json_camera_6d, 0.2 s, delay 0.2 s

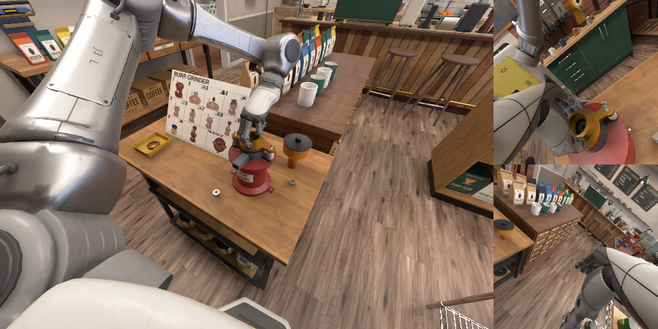R 499 17 125, 0 70 71, 42 -65 64, 104, tips 9 -10 133, 25 112 135, 7 113 135, -11 113 131. L 19 -86 549, 1 70 71, 55 -60 58, 47, tips 13 -18 134, 26 -81 136, 7 -81 135, -12 -47 60. Base. Head 25 45. Camera 546, 0 -70 -71
{"right": {"position": [0.499, 0.017, 0.125], "rotation": [-0.908, -0.298, 0.293, 0.418, -0.647, 0.638], "gripper": 0.104, "thumb": [0.009, -0.010, 0.133], "index": [0.025, 0.112, 0.135], "middle": [0.007, 0.113, 0.135], "ring": [-0.011, 0.113, 0.131]}, "left": {"position": [0.019, -0.086, 0.549], "rotation": [-0.832, -0.390, 0.395, 0.555, -0.596, 0.580], "gripper": 0.047, "thumb": [0.013, -0.018, 0.134], "index": [0.026, -0.081, 0.136], "middle": [0.007, -0.081, 0.135], "ring": [-0.012, -0.047, 0.060]}, "base": [0.000, 0.000, 0.000], "head": [0.433, 0.791]}

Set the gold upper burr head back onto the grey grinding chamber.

{"right": {"position": [0.500, 0.017, 0.125], "rotation": [-0.908, -0.299, 0.293, 0.418, -0.647, 0.638], "gripper": 0.104, "thumb": [0.009, -0.010, 0.133], "index": [0.025, 0.112, 0.135], "middle": [0.007, 0.113, 0.135], "ring": [-0.011, 0.113, 0.131]}, "left": {"position": [0.019, -0.085, 0.551], "rotation": [-0.832, -0.390, 0.395, 0.555, -0.597, 0.579], "gripper": 0.032, "thumb": [0.014, -0.054, 0.124], "index": [0.025, -0.063, 0.132], "middle": [0.006, -0.063, 0.130], "ring": [-0.011, -0.046, 0.060]}, "base": [0.000, 0.000, 0.000], "head": [0.433, 0.791]}
